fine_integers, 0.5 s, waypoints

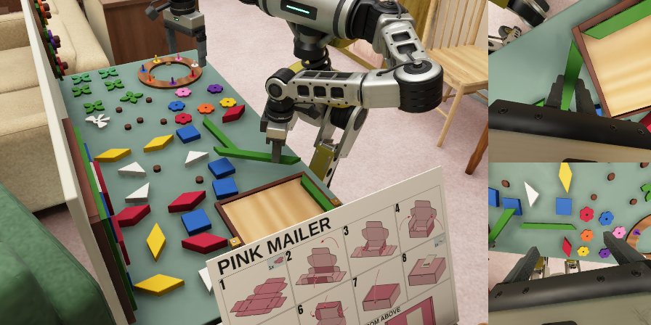R 360 -180 251, 0 0 -100, 0 -100 0, 110. L 350 138 70, 0 0 -100, 86 51 0, 21. Base. Camera 1001 610 731, -56 -51 -65, -67 74 0
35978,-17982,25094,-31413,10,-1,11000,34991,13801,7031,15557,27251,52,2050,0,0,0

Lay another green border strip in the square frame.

35973,-17982,25103,-31414,12,2,11000,37848,18655,6503,6521,30719,68,50,-1,-2,-1
